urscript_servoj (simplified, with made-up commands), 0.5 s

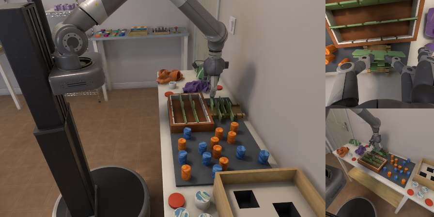R joints -15 51 -30 90 17 55 -111, 664 -69 952, 1 -1 -100, 36 93 0, 25, tips 0 -27 175, 30 108 170, 0 22 177, -30 108 170. Torso joints 866. Camera 198 -930 1453, 20 82 -53, 97 -26 -4
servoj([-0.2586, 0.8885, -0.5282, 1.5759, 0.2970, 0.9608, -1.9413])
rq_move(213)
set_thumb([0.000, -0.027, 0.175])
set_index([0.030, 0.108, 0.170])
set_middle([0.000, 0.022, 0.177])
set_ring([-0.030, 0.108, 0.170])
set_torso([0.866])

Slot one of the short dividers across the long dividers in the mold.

servoj([-0.3625, 0.8369, -0.7004, 1.7213, 0.3815, 0.9960, -1.5295])
rq_move(238)
set_thumb([0.000, -0.017, 0.172])
set_index([0.030, 0.098, 0.175])
set_middle([0.000, 0.008, 0.173])
set_ring([-0.030, 0.103, 0.173])
